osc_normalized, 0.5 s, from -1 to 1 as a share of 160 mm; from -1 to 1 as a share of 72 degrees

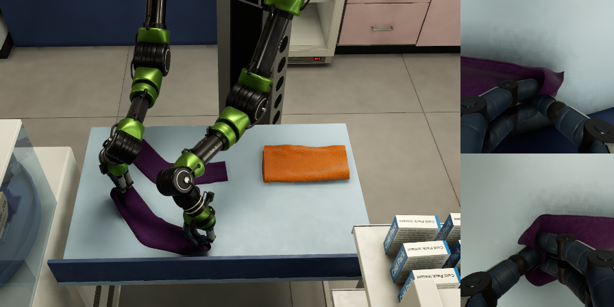R 613 -44 188, 2 2 -100, 16 99 2, 0, tips 0 -4 146, 12 7 146, -12 7 146. L 643 268 189, 3 -3 -100, -9 99 -4, 0, tips 0 4 145, 12 -7 146, -12 -6 146. Base. Camera 1238 735 1433, -56 -34 -76, -53 85 0

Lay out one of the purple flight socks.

[-0.283, -0.263, 0.255, 0.036, -0.076, 0.127, 1.00, 0.000, 0.000, 0.000, 0.000, 0.000, 0.000, 0.000, 0.000, 0.000, -0.471, -0.257, 0.252, -0.069, -0.068, 0.052, 1.00, 0.000, 0.000, 0.000, 0.000, 0.000, 0.000, 0.000, 0.000, 0.000, 0.000, 0.000, 0.000]
